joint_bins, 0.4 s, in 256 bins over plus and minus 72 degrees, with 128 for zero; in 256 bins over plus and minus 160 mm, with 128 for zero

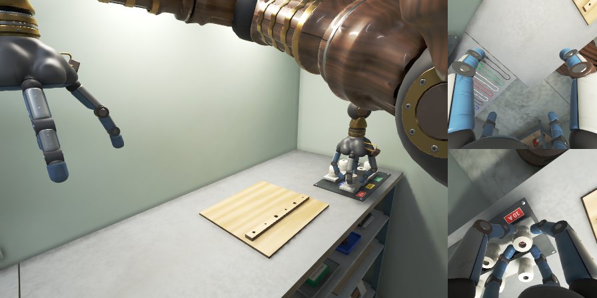R joints 90 100 -114 126 83 -64 23, 446 -506 69, 0 0 -100, 97 22 0, 53, tips 0 -36 179, 37 0 179, 0 36 179, -36 0 179. L joints -31 108 78 108 -111 -95 10, 578 453 391, 0 0 -100, 0 -100 0, 195, tips 0 110 179, 110 0 179, 0 -110 179, -110 0 179. Torso joints 318. Base. Camera 95 468 501, 74 -61 -30, -65 -76 -5

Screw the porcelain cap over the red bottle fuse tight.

126 131 125 128 130 132 55 69 128 128 128 128 128 128 128 128 128 128 128 128 128 128 128 128 128 128 128 255 128 128 128 128 128 128 128 128 128 128 128 128 128 128 128 128
